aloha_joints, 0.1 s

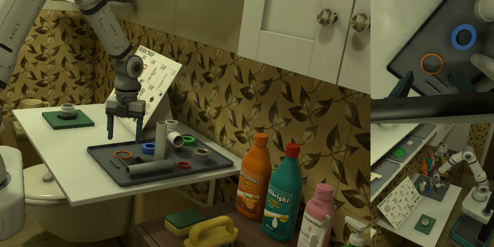R joints -26 24 119 0 37 -34, 464 198 67, -1 0 -100, 87 -50 -1, 76. Torso joints 549. Base. Camera 159 -966 525, 38 87 -31, 93 -37 9
[-0.455, 0.425, 2.072, 0.002, 0.653, -0.592, 0.69, 0.549, 0.000, 0.000, 0.000]

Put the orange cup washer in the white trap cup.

[-0.455, 0.440, 2.074, 0.002, 0.636, -0.592, 0.69, 0.549, 0.000, 0.000, 0.000]
